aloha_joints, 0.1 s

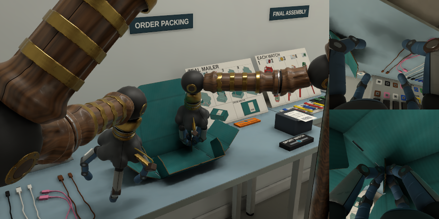R joints 36 28 -85 86 9 -86 35, 649 -86 47, 28 -17 -94, 93 27 23, 1, tips 0 -9 177, 11 3 178, 1 12 178, -10 0 176. L joints 93 51 -135 121 11 -71 33, 490 302 97, 41 8 -91, -85 38 -35, 120, tips 0 70 179, 70 0 179, 0 -70 179, -70 0 179. Torso joints 572. Base. Camera -293 558 590, 82 -46 -34, -50 -87 -4
[1.625, 0.886, -2.349, 2.120, 0.200, -1.235, 0.572, 0.62, 0.000, 0.070, 0.179, 0.070, 0.000, 0.179, 0.000, -0.070, 0.179, -0.070, 0.000, 0.179, 0.620, 0.491, -1.480, 1.505, 0.155, -1.494, 0.603, 0.00, 0.000, -0.009, 0.177, 0.011, 0.003, 0.178, 0.001, 0.012, 0.178, -0.010, 0.000, 0.176, 0.572, 0.000, 0.000, 0.000]

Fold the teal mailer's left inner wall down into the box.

[1.608, 0.838, -2.375, 2.042, 0.145, -1.229, 0.595, 0.62, 0.000, 0.070, 0.179, 0.070, 0.000, 0.178, 0.000, -0.070, 0.179, -0.070, 0.000, 0.179, 0.599, 0.495, -1.466, 1.475, 0.180, -1.490, 0.599, 0.00, 0.000, 0.011, 0.163, -0.023, 0.000, 0.153, 0.000, -0.020, 0.155, 0.017, 0.000, 0.156, 0.571, 0.000, 0.000, 0.000]
